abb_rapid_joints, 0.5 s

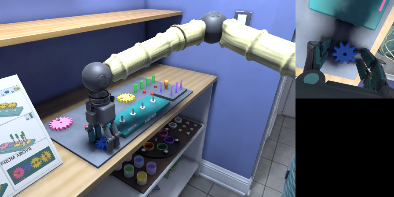R joints 103 17 74 97 101 77 -17, 708 111 30, 0 0 -100, -100 -8 0, 74. Torso joints 561. Base. Camera 215 474 491, 57 -69 -45, -77 -64 0
MoveAbsJ [102.9,16.9,74.3,96.9,101.1,76.9,-17.3], vmax, fine, tool0;
g_MoveTo 74.1;
Set_torso [560.6];
Set_base [0.0,0.0,0.0];

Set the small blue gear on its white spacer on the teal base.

MoveAbsJ [102.9,16.8,74.4,96.9,101.1,76.9,-17.2], vmax, fine, tool0;
g_MoveTo 31.2;
